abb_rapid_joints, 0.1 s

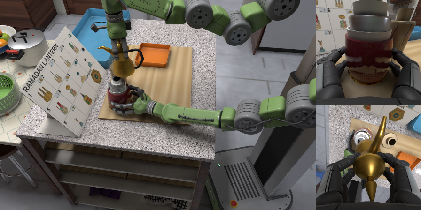R joints 6 51 54 8 116 153 -160, 655 -256 272, -1 0 -100, 0 -100 0, 34, tips 19 -24 145, 18 26 146, -18 27 146, -18 -25 145. L joints -32 21 19 37 122 -12 -28, 681 -221 53, 75 -65 -14, -65 -76 0, 100, tips 19 58 148, 18 -58 147, -18 -59 147, -18 59 147. Torso joints 732. Base. Camera 652 572 879, -11 -65 -75, -98 19 -2
T_ROB_R: MoveAbsJ [5.7,51.4,54.4,8.3,116.0,152.5,-159.7], vmax, fine, tool0;
T_ROB_R: g_MoveTo 34.2;
T_ROB_R: Set_thumb [18.7,-24.0,145.0];
T_ROB_R: Set_index [18.4,26.2,146.0];
T_ROB_R: Set_middle [-18.4,26.7,145.8];
T_ROB_R: Set_ring [-18.4,-24.6,145.2];
T_ROB_L: MoveAbsJ [-31.9,20.7,18.8,37.4,122.2,-11.6,-28.0], vmax, fine, tool0;
T_ROB_L: g_MoveTo 99.7;
T_ROB_L: Set_thumb [18.5,58.0,147.8];
T_ROB_L: Set_index [18.4,-57.8,147.0];
T_ROB_L: Set_middle [-18.4,-59.1,146.9];
T_ROB_L: Set_ring [-18.4,59.2,147.1];
Set_torso [732.4];
Set_base [0.0,0.0,0.0];

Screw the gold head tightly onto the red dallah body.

T_ROB_R: MoveAbsJ [3.4,58.7,38.9,14.8,120.9,147.0,-154.1], vmax, fine, tool0;
T_ROB_R: g_MoveTo 19.3;
T_ROB_R: Set_thumb [17.9,3.0,133.2];
T_ROB_R: Set_index [18.4,-16.2,123.6];
T_ROB_R: Set_middle [-18.4,-14.8,124.4];
T_ROB_R: Set_ring [-18.4,15.0,125.4];
T_ROB_L: MoveAbsJ [-31.9,20.7,19.0,37.2,122.0,-11.6,-27.9], vmax, fine, tool0;
T_ROB_L: g_MoveTo 84.9;
T_ROB_L: Set_thumb [18.4,27.9,146.8];
T_ROB_L: Set_index [19.4,-4.9,138.9];
T_ROB_L: Set_middle [-18.4,-4.1,138.9];
T_ROB_L: Set_ring [-18.4,-1.9,137.0];
Set_base [0.1,-0.1,0.0];
